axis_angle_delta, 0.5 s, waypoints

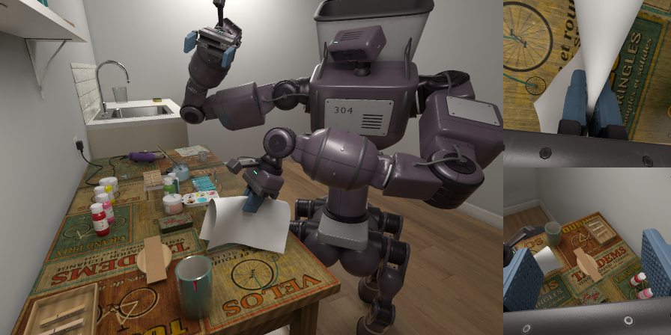R 494 -374 489, 94 10 -33, 22 -91 35, 94. L 611 -215 130, 23 -37 -90, -68 -72 13, 7. Camera 1144 13 450, -86 -36 -35, -38 93 -2

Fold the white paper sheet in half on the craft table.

right position: 0.0 0.0 0.0
left position: 0.0 0.0 0.2; rotation: -0.71 0.63 0.30 0.6; gripper: 0.2
